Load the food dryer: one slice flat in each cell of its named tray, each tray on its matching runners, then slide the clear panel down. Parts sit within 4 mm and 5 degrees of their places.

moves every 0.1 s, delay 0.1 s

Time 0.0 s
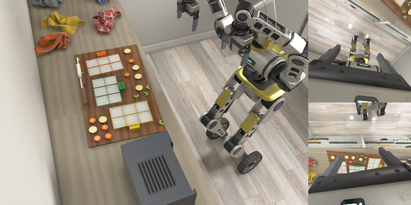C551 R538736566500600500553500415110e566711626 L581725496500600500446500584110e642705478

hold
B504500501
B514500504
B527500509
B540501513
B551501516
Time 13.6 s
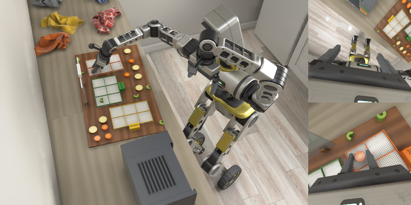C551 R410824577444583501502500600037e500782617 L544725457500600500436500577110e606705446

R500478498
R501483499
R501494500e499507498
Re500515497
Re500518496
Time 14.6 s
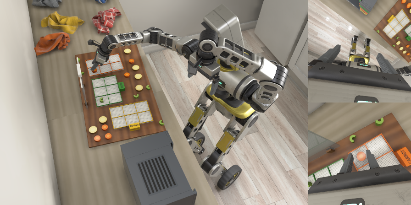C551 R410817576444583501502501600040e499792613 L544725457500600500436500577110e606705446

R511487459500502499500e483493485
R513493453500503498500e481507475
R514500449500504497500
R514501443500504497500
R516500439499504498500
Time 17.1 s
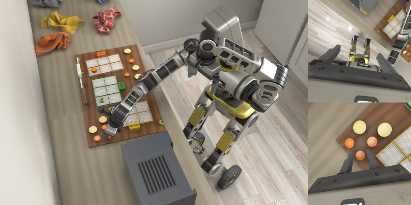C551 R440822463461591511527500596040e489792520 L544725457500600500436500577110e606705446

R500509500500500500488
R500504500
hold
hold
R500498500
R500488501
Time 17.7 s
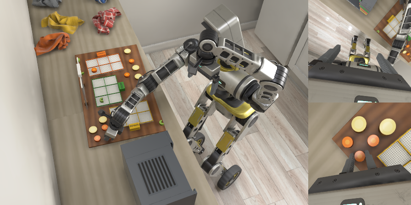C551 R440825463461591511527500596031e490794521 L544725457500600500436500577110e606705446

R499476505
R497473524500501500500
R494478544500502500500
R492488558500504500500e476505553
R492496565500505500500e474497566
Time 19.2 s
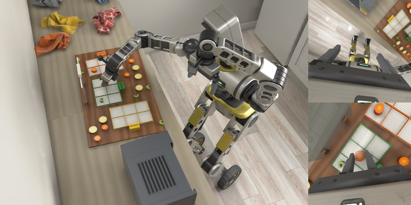C551 R431814546463591518545501589031e484782598 L544725457500600500436500577110e606705446

R492500565501504500500
R493500562500504500500
R495504548
R496509532
R498508515
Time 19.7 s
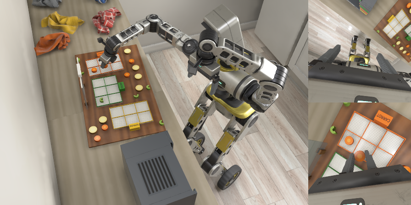C551 R427815577465591521551500586031e499770617 L544725457500600500436500577110e606705446

R499506504
hold
hold
hold
R500510499
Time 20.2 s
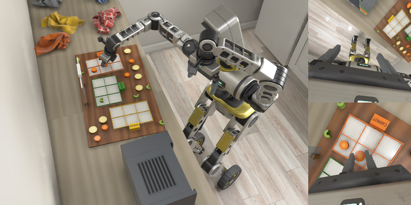C551 R426818583465591521551500586031e501769618 L544725457500600500436500577110e606705446

R500519499
R500517500
R500509500500500500510
R500503500500500500506
hold
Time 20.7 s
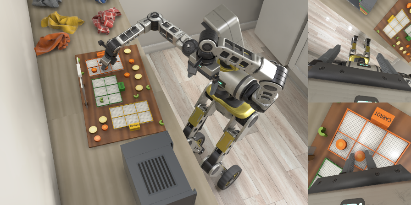C551 R426824583465591521551500586041e500769618 L544725457500600500436500577110e606705446

hold
R501498500
R501489500
R504478500499503499513
R522476500498512497500
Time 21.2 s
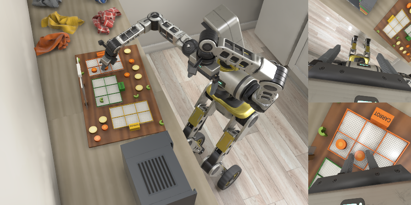C551 R427822583465591521551500586037e501769618 L544725457500600500436500577110e606705446

R543480501497523495500
R557490501495530494500
R564499501493534494500
R566503500492535494500
R563505499492533495500
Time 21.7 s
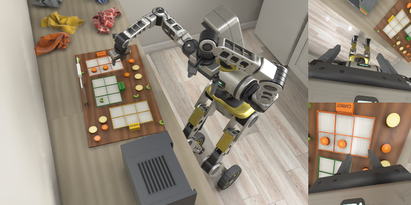C551 R450814583482595525582501557050e508763623 L544725457500600500436500577110e606705446

R548508499494523497500
R530511500497512498500
R514510500
R504506500
R501503500
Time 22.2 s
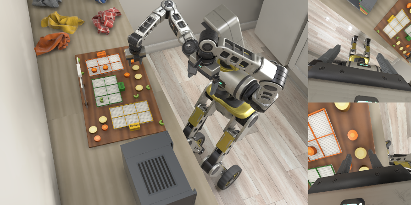C551 R471818582494598520597500524050e519756628 L544725457500600500436500577110e606705446

hold
hold
hold
R500510499
R500520498
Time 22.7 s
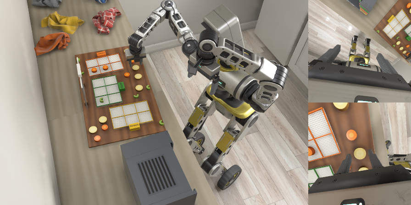C551 R472820582495598520597500524050e519756628 L544725457500600500436500577110e606705446

R500518499
R500509500500500500488
R500503500
hold
hold
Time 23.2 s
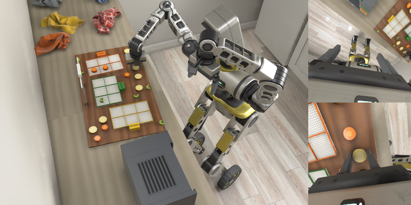C551 R472826582495598520597500524041e517757627 L544725457500600500436500577110e606705446

R500499500
R500489499e502503502
R501477496500502500500
R503473478500508500500
R506477459500516500500
R508488446500523500500
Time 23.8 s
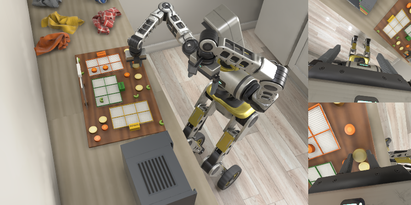C551 R473816575496598521599500516041e515759626 L544725457500600500436500577110e606705446

R509496440500528500500
R510500439500529499500e447539451
R510501440500528499500e457526448
R509500440500528500500e465511449
R510500438500529500500e471500449
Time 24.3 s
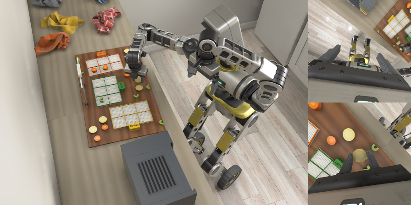C551 R478814543508598520594500466041e488777604 L544725457500600500436500577110e606705446

R510500436499528500500e476490449
R510501437499527500500e481482450
R507504450500519500500e487485460
R504508467500509500500
R502509484499503500500
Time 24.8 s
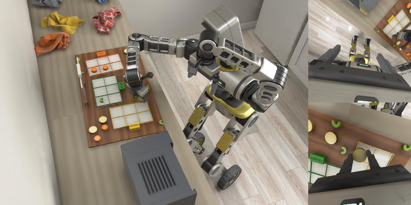C551 R482815512515598516571500429041e476772577 L544725456500600500436500577110e606705446

R501507495
R500504499
hold
R500500500
hold
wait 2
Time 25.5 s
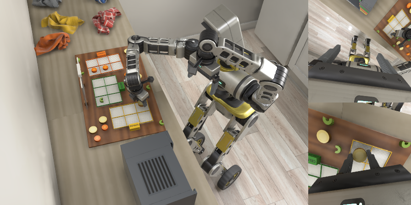C551 R482818510515598515570500428041e475773573 L544725457500600500436500577110e606705446

R500511500
R500520501
R500517501
R500509500500500500506
hold
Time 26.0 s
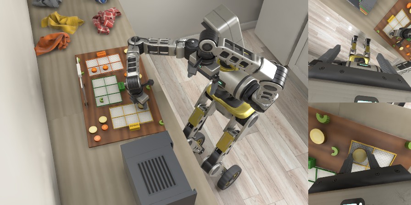C551 R482824510515598515570500429041e475776574 L544725457500600500436500577110e606705446

hold
hold
hold
hold
R500498500
R500486501
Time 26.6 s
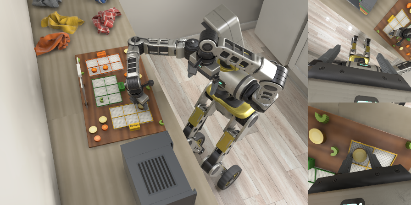C551 R482825510515598515570500428047e475776574 L544725457500600500436500577110e606705446

R502475506500502500489
R507476526500506500500
R512483548500510500500
R516493561500513500500
R517501563500513500500
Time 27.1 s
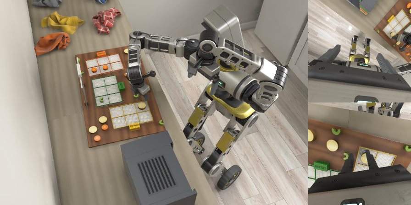C551 R485815521516598513564500423036e478773585 L544725456500600500436500577110e606705446

R514508550501509500500
R509511533501505500500
R504510516
R501506505
R500503500
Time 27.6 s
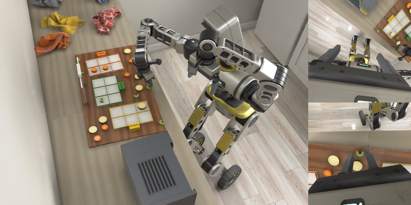C551 R491818544517598511552500414036e491772609 L544725457500600500436500577110e606705446

hold
hold
hold
R500511500
R500520499
R500517499
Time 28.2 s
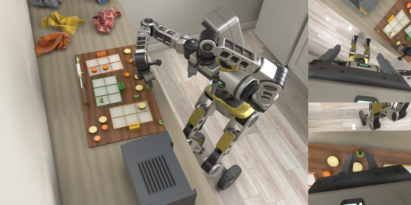C551 R491821543517598511552500414036e491773609 L544725457500600500436500577110e606705446

R500509500499500500496
R500504500
R500501500500500500496
hold
R500500500500500500496
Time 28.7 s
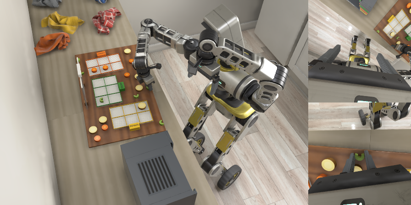C551 R491826543518598510552500414029e491774609 L544725457500600500436500577110e606705446

hold
R500500500500500500496
hold
R500498500
R500490500
R497480500
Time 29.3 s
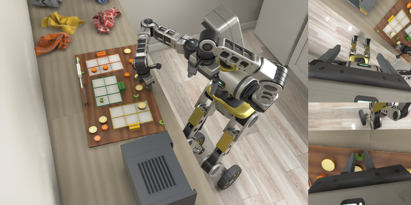C551 R491826543518598511552500414026e491774609 L544725457500600500436500577110e606705446

R484475499500501500500
R468475499500502500500
R454484498500503500500
R446495498500503500500e488499485
R443500498500503500500e486499481
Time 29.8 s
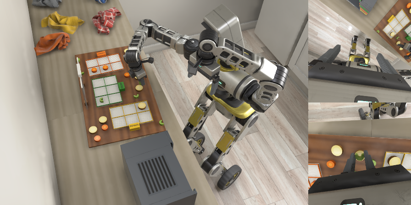C551 R479815543518598510549499413026e489773606 L544725457500600500436500577110e606705446

R442501498500503501500e485500478
R442501498501503501500e484500474
R445502498501503501500e486500473
R459506498e489500478
R475510499e494501487
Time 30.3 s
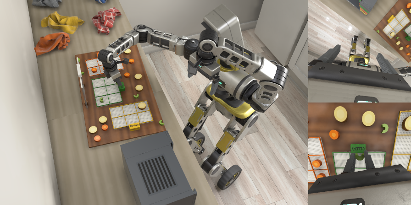C551 R448815542520598509544499410026e481772593 L544725457500600500436500577110e606705446

R488509500
R496506500
hold
hold
hold
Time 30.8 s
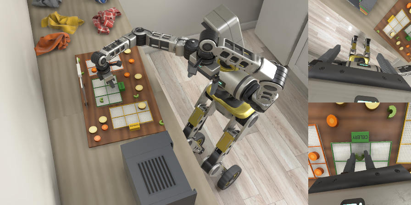C551 R441818542519598509544500410026e479773589 L544725457500600500436500577110e606705446

R501511500500501500500
R501521499
R500517499
R500508500500500500510
R500503500500500500507
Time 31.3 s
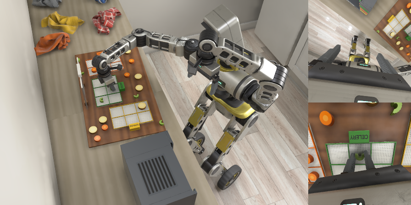C551 R441824541519598509543500410026e479775589 L544725457500600500436500577110e606705446

hold
hold
R500499500
R500490500
R503481500500498500500
R517476501501491498500
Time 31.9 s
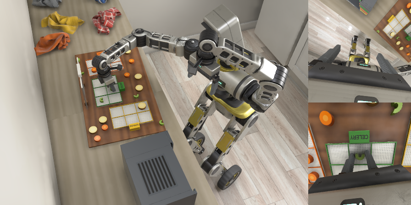C551 R441823541519598509543500410033e479775589 L544725457500600500436500577110e606705446

R533477502503484495517
R547486502505478493500
R554496502506474493500e504496509
R556502503507473493500e503492507 Le502497498
R553504503507475493500e501490503 Le501500499
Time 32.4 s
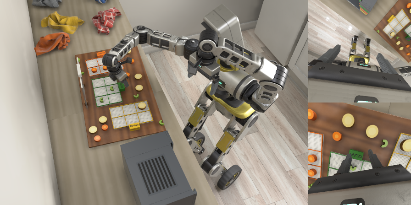C551 R460814542522595522570501428050e481772593 L544725457500600500436500577110e606704446

R539507502505484495500e501495501
R524509500502493497500
R511509500
R503506500
R500503500500500500500
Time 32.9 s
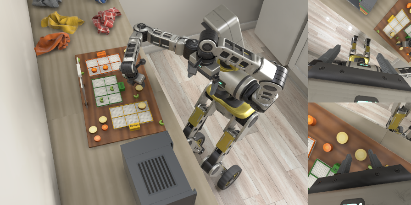C551 R478818543521592534586500448050e482770594 L544725457500600500436500577110e606705446

hold
hold
R500511499
R500520499500499500500
R500518500
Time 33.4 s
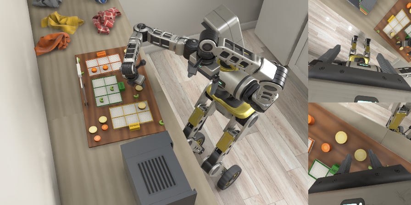C551 R478820543521592534586500448050e482771594 L544725457500600500436500577110e606705446

R500510500500500500488
hold
hold
hold
R500499500
R500490500
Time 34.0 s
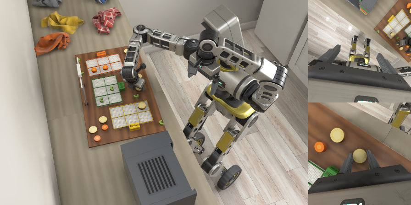C551 R478825543521591535586500449041e482772594 L544725457500600500436500577110e606705446

R499479497500498500500
R497474482500489500500e492487481
R495476465500479500500e486477461
R492485452501470500500e486469448
R491495444500465500500e491466441
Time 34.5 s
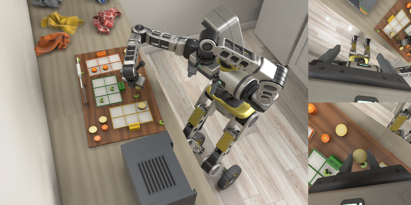C551 R477817537517592537591500459041e478766586 L544725457500600500436500577110e606705446

R490499441500464500500e498466438
R490500440499464500500e504471440
R490500440499464501500e506485446
R490501443499467501500e507497451
R493506456499478500500e506503464
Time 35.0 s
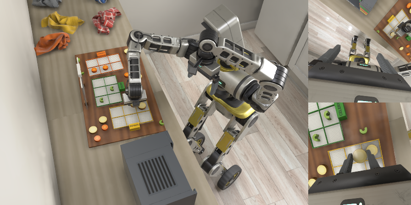C551 R471814503488591539595500530041e477751553 L544725457500600500436500577110e606705446

R497510473499490500500
R498510488
R499506496
R500503500
hold
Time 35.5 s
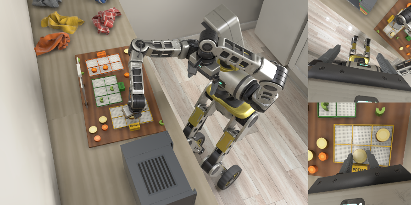C551 R469817490480591535587500549041e479753541 L544725457500600500436500577110e606705446

hold
hold
R500511500
R500520500
R500517500
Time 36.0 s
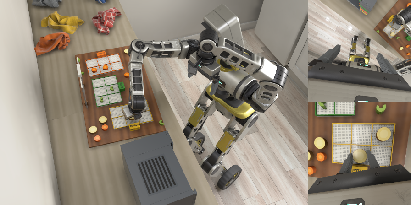C551 R469821490480591535587500549041e479754541 L544725457500600500436500577110e606705446

R500509500500500500510
R500503500500500500506
R500501500
hold
R500498500
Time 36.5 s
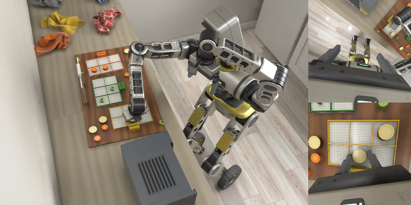C551 R469824490480591536587500549047e478757540 L544725457500600500436500577110e606705446

R499487500500499500500
R495475497500496500493
R477475485502483502500e506487491
R457482471504469504500e509491481
R446492462505460505500e508501478
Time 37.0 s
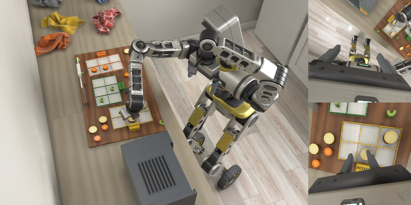C551 R465816487475591534581500558040e480753539 L544725457500600500436500577110e606705446

R442499459504456506500e506506481
R441502457503454507500
R444502458502457508500
R456506467501470506500
R471510479500484504500
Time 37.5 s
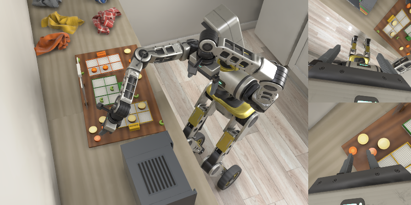C551 R432815464446584506511499599040e483757529 L544725457500600500436500577110e606705446

R486510489499493502500
R495507496
hold
hold
hold
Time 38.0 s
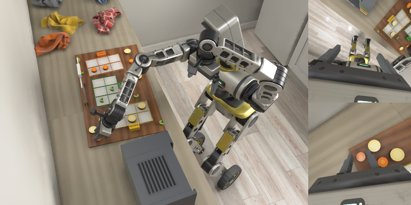C551 R427818460444583501501500600040e484762526 L544725457500600500436500577110e606705446

hold
R501511500
R501520500
R500518500
R500509500500500500488
hold
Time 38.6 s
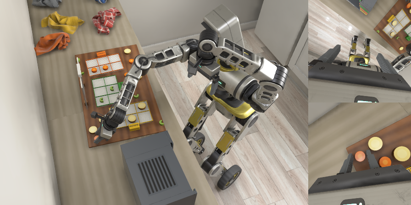C551 R427824460444583501501500600040e483765525 L543725457500600500436500577110e606705446

R500501500
hold
R500499500
R500488500e501491501
R499476504e499484506
R496473523500502500500e492479525
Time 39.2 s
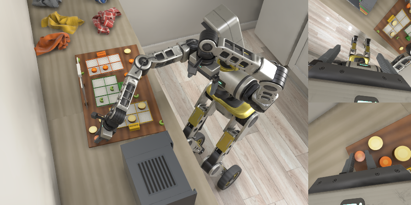C551 R427823460444583501501500600031e483764525 L543725457500600500436500577110e606705446

R492478545500504500500
R489487559500506500500
R489496565501507500500
R489500566501508499500e492493554
R488500566500509499500e496495551
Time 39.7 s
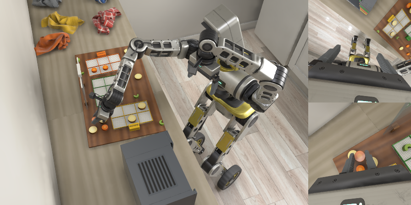C551 R423814484444583505509500600031e477755548 L544725457500600500436500577110e606705446

R489500567500509500500e500498552
R489501567500509500500
R488500566500509500500
R488500566501508500500
R489500565501508500500
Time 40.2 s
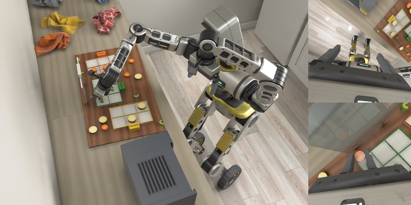C551 R417814521446583514525501597031e478756577 L544725457500600500436500577110e606705446

R489500565500509500500
R489500566500509500500
R489499566501508500500
R489499566501508500500
R489500566500509500500
